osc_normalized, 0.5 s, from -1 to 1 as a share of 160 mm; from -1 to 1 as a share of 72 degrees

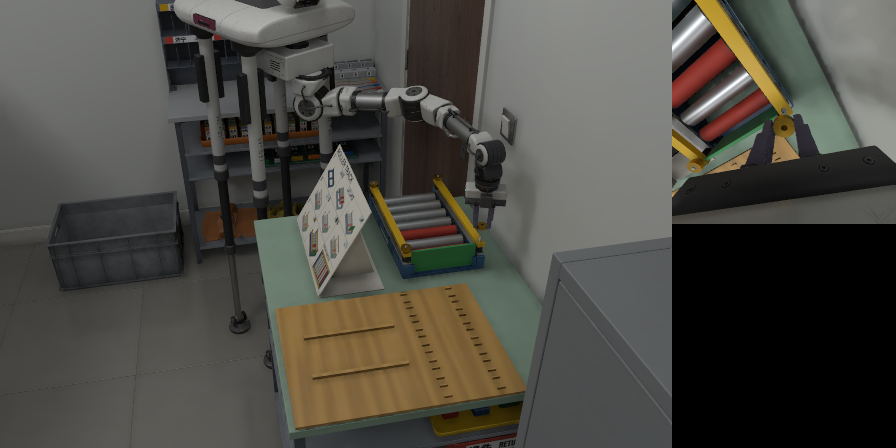R 918 61 151, 0 0 -100, 77 64 0, 27. Base. Camera 1837 -1281 1169, -64 55 -54, 66 75 -2

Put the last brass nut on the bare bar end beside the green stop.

[-0.002, 0.002, -0.156, 0.001, 0.007, 0.000, 0.66, 0.000, 0.000, 0.000]
